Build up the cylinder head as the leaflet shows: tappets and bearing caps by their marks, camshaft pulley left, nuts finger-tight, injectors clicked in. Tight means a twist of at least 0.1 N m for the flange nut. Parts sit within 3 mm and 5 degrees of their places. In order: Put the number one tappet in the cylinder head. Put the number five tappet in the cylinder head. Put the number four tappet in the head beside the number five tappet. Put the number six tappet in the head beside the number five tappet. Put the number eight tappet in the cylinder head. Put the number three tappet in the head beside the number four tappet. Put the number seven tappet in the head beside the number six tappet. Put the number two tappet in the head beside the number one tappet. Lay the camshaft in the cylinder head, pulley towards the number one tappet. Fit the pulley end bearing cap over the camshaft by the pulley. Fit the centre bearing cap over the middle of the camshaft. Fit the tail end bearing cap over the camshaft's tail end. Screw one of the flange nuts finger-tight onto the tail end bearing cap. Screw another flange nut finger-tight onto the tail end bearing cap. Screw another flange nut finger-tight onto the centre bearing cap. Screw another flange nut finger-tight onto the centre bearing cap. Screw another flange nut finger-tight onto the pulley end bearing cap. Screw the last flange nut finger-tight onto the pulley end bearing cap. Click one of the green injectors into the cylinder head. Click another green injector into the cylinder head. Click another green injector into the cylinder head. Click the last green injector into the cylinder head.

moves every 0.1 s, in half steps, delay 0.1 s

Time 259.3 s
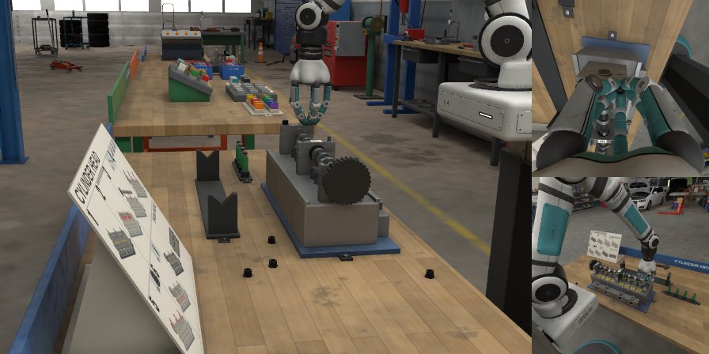C515 R531569647500600500576500435012t500485647i513495647m509510649r493511648l487497648e600437621

R503500501500604500500t500516491i479508485m482481482r512482485l523506484
R500498500500606500500i481508487m479483483
R500498500498606501500i483508488m477486483l523504485
R502498499499606503500t500513492m474489484r508480487
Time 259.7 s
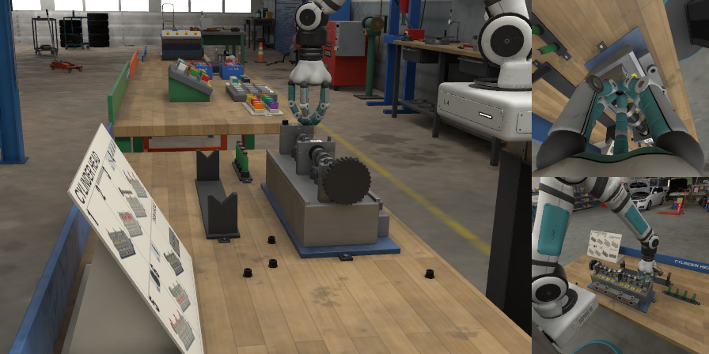C515 R531570647500600500513500401011t500488645i510495645m515505647r496511645l487498646e600437621

R501498497501606502500i485510489m471492484r506479487l523501486
R501498497500606500500i488512490m469495485r505477486l524502484
R499498498500606500500i487513489m484489488r504477486l522504486
R498498501500606500500i487512490m486488488l520509486
